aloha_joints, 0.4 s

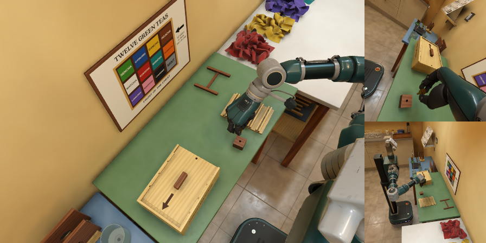R joints 106 93 -104 129 112 -61 -40, 355 -236 133, 1 0 -100, 34 94 0, 8, tips 14 33 125, 25 56 126, 6 56 125, -10 41 59, -21 40 54. Torso joints 625. Base. Camera 220 189 887, 36 -39 -85, -82 -57 -9
[1.845, 1.630, -1.822, 2.253, 1.960, -1.072, -0.694, 0.09, 0.014, 0.033, 0.125, 0.025, 0.056, 0.126, 0.006, 0.056, 0.125, -0.010, 0.041, 0.059, -0.021, 0.040, 0.054, 0.625, 0.000, 0.000, 0.000]

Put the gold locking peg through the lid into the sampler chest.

[1.966, 1.248, -1.896, 2.210, 1.904, -0.921, -0.355, 0.00, 0.016, 0.041, 0.123, 0.023, 0.051, 0.124, 0.006, 0.054, 0.125, -0.010, 0.041, 0.060, -0.021, 0.040, 0.054, 0.624, 0.000, 0.000, 0.000]
